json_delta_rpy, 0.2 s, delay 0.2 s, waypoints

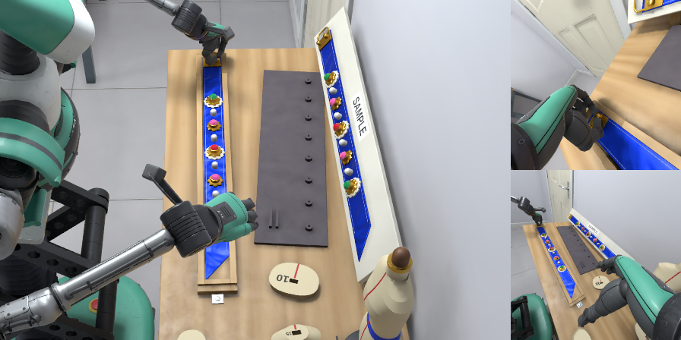R 391 -242 276, -21 37 -91, 80 60 6, 96, tips 15 -12 123, 21 106 124, 4 106 125, -13 107 122, -28 104 102. L 413 538 23, 2 1 -100, -50 -87 -2, 1, tips 18 -34 107, 19 -56 108, 6 -45 63, -10 -43 56, -22 -41 51. Base. Camera 394 -1116 1305, 6 70 -71, 100 -5 2

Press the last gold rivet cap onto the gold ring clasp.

{"right": {"position": {"x": 0.3, "y": 0.3, "z": -0.4}, "rotation": {"roll": -0.4, "pitch": 0.3, "yaw": 0.0}, "thumb": {"thumb_x": 0.0, "thumb_y": 0.1, "thumb_z": 0.0}}, "left": {"position": {"x": 0.3, "y": -0.1, "z": -1.8}, "rotation": {"roll": -0.6, "pitch": 0.6, "yaw": 0.0}, "grip": 0.06, "thumb": {"thumb_x": 0.2, "thumb_y": 3.6, "thumb_z": -0.3}, "index": {"index_x": -0.5, "index_y": -3.0, "index_z": 0.0}, "middle": {"middle_x": 0.0, "middle_y": 0.0, "middle_z": 0.6}, "ring": {"ring_x": -0.1, "ring_y": -0.2, "ring_z": -0.2}, "little": {"little_x": 0.6, "little_y": -0.2, "little_z": 0.6}}, "base": {"forward": 0.1, "left": 0.4, "turn_left": 0.0}}
